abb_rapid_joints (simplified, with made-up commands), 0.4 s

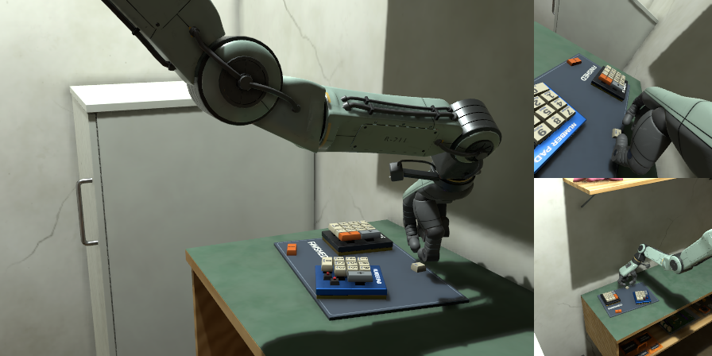R joints 9 35 48 37 -75 -83, 699 32 31, 0 0 -100, 39 92 0, 9, tips 22 36 129, 24 76 131, 8 52 89, -13 48 79. Torso joints 761. Camera 62 -713 394, 42 88 -23, 90 -44 -2
MoveAbsJ [8.6,34.8,47.5,37.2,-75.5,-83.2], v10, fine, tool0;
g_MoveTo 9.4;
Set_thumb [21.9,35.7,128.8];
Set_index [23.8,76.4,130.9];
Set_middle [8.3,52.0,89.1];
Set_ring [-13.4,48.5,79.3];
Set_torso [760.7];

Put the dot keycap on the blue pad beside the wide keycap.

MoveAbsJ [8.7,35.6,45.2,37.7,-74.0,-84.5], v30, fine, tool0;
g_MoveTo 9.8;
Set_index [23.8,75.9,130.8];
Set_middle [8.3,52.0,89.2];
Set_ring [-13.5,48.1,79.1];
